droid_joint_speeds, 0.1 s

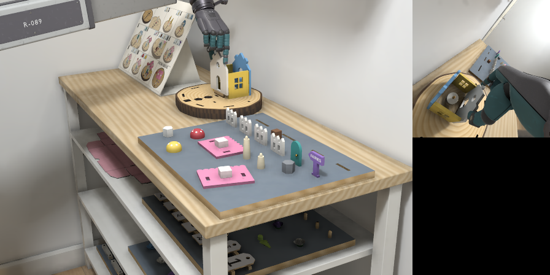R joints -12 95 245 -37 -103 97, 766 41 143, -1 -1 -100, -2 -100 1, 38, tips 15 7 122, 15 87 123, 7 33 70, -8 29 64, -17 31 56. Torso joints 583. Base. Camera 16 -1348 505, 42 83 -36, 89 -46 -3

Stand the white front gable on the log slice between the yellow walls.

[0.00, -0.01, -0.008, 0.00, 0.01, 0.01, 0.76, 0.000, 0.000, 0.000, 0.000, 0.000, 0.000, 0.000, 0.000, 0.000, 0.000, 0.000, 0.000, 0.000, 0.000, 0.000, 0.000, 0.000, 0.000, 0.00]
